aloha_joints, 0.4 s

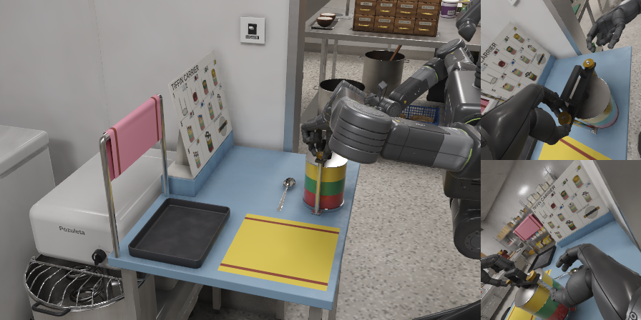R joints 15 93 -48 131 -110 -18 -100, 364 -198 988, 13 97 -21, 99 -13 0, 40, tips 15 20 124, 24 75 125, 6 74 125, -10 41 66, -21 39 59. L joints 115 38 -103 125 76 -54 50, 395 29 1019, 1 -1 -100, -71 71 -1, 18, tips 14 -27 124, 25 -61 126, 6 -60 125, -10 -42 56, -22 -42 51. Torso joints 280. Base. Camera 234 1314 1642, 26 -85 -45, -96 -29 0
[2.003, 0.669, -1.799, 2.180, 1.333, -0.934, 0.869, 0.19, 0.014, -0.027, 0.124, 0.025, -0.061, 0.126, 0.006, -0.060, 0.125, -0.010, -0.042, 0.056, -0.022, -0.042, 0.051, 0.262, 1.622, -0.834, 2.295, -1.924, -0.321, -1.745, 0.41, 0.015, 0.020, 0.124, 0.024, 0.075, 0.125, 0.006, 0.074, 0.125, -0.010, 0.041, 0.066, -0.021, 0.039, 0.059, 0.280, 0.000, 0.000, 0.000]

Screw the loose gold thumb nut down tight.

[2.004, 0.668, -1.798, 2.178, 1.340, -0.938, 0.871, 0.26, 0.014, -0.023, 0.125, 0.025, -0.065, 0.126, 0.006, -0.064, 0.126, -0.010, -0.041, 0.056, -0.021, -0.041, 0.051, 0.262, 1.623, -0.834, 2.295, -1.923, -0.322, -1.746, 0.42, 0.015, 0.020, 0.124, 0.024, 0.075, 0.125, 0.006, 0.074, 0.125, -0.010, 0.041, 0.065, -0.021, 0.039, 0.059, 0.280, 0.000, 0.000, 0.000]
